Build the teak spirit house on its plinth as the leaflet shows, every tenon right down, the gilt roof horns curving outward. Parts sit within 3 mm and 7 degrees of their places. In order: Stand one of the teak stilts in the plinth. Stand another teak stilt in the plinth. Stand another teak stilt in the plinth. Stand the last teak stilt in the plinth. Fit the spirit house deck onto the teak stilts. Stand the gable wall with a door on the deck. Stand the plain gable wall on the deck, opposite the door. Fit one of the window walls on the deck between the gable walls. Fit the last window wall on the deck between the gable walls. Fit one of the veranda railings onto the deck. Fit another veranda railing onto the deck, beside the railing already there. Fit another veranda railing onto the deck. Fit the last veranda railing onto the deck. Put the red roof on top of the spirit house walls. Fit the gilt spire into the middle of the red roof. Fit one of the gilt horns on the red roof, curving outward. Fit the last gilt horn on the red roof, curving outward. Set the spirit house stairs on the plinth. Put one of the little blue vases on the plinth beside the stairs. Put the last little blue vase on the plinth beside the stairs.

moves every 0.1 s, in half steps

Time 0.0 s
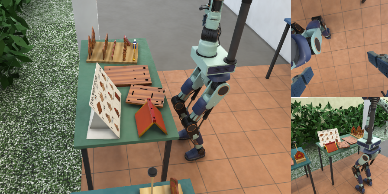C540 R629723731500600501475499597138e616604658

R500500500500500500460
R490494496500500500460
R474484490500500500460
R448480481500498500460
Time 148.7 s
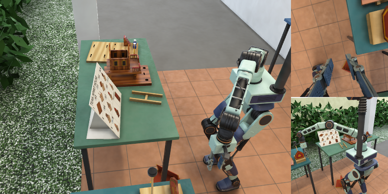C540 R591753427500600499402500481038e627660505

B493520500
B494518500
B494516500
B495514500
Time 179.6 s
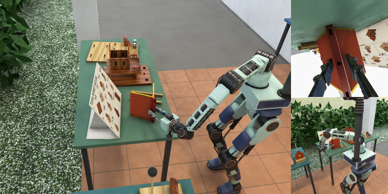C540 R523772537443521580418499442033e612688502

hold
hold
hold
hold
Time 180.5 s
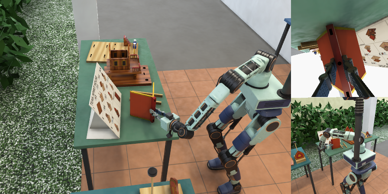C540 R523771537443522580418498442017e612687502

R497458497489506506500
R494450495481512515500
R492440491472518520500
R491432489465522522500
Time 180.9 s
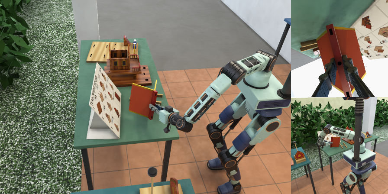C540 R522759535449531580414479453017e612676504

R492426488460524524500
R493428486459524525500
R496430483456524525500
R499434483456522523500
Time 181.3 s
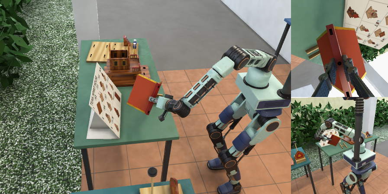C540 R520745533456546577413455478017e613659511

R500434482455522521500
R502436483456524520500
R502436483454524518500
R503436484453522517500
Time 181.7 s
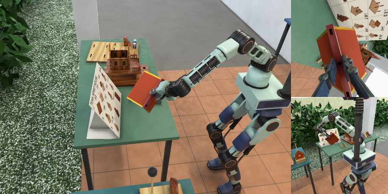C540 R521729528460568562422440516017e616643520

R506438484451522516500
R508438485454524513500
R509436489455524511500
R510434495454526510500
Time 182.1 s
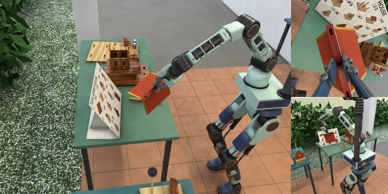C540 R522715525462583541434445551017e622629532

R513432506454530507500
R511430515456532504500
R510426528459536501500
R509422538462540498500
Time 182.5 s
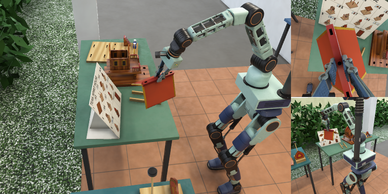C540 R525700530468593519452467581017e628620545

R507420546466542494500
R506420545468542493500
R506424542471536493500
R507428538476532494500
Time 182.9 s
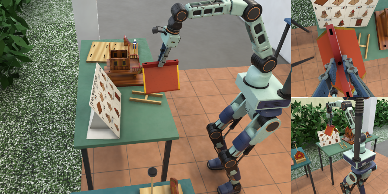C540 R526682540477597504478491597017e629618554

R506442529480524496500
R504458520487516497500
R502480510494508498500
hold
